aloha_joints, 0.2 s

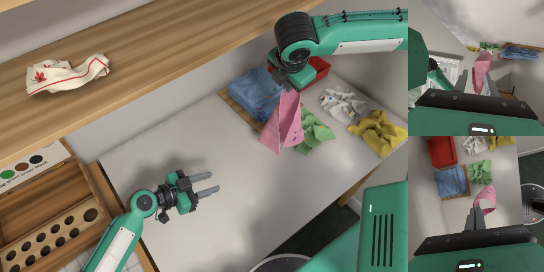R joints 146 29 -108 100 121 -105 -30, 488 -163 398, 18 -30 -94, -98 -5 -17, 2. L joints 86 65 -85 123 149 -43 -65, 456 110 197, -9 -94 -32, 100 -10 0, 38. Torso joints 474. Base. Camera 134 279 938, 52 -26 -81, -53 -84 -7
[1.509, 1.141, -1.479, 2.141, 2.601, -0.752, -1.133, 0.35, 2.543, 0.511, -1.890, 1.745, 2.112, -1.838, -0.518, 0.02, 0.474, 0.000, 0.000, 0.000]

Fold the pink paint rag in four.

[1.510, 1.141, -1.479, 2.141, 2.600, -0.753, -1.132, 0.35, 2.543, 0.512, -1.889, 1.747, 2.113, -1.838, -0.516, 0.02, 0.474, 0.000, 0.000, 0.000]
